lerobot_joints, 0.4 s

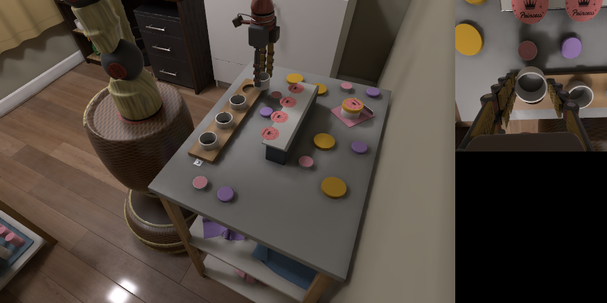R joints -5 -9 30 107 0 52 27, 470 37 80, 1 0 -100, -37 -93 0, 52. Torso joints 32. Base. Camera 476 -729 601, -12 64 -76, 99 10 -7
{"j1.pos": -4.7, "j2.pos": -9.1, "j3.pos": 30.1, "j4.pos": 106.6, "j5.pos": 0.1, "j6.pos": 51.9, "j7.pos": 26.6, "grip.pos": 40, "t1.pos": 32.3, "forward.pos": 0.0, "left.pos": 0.0, "turn_left.pos": 0.0}

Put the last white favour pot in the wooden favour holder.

{"j1.pos": -4.9, "j2.pos": -9.9, "j3.pos": 30.3, "j4.pos": 107.5, "j5.pos": 0.1, "j6.pos": 51.5, "j7.pos": 26.8, "grip.pos": 37, "t1.pos": 32.3, "forward.pos": 0.2, "left.pos": 0.1, "turn_left.pos": 0.0}
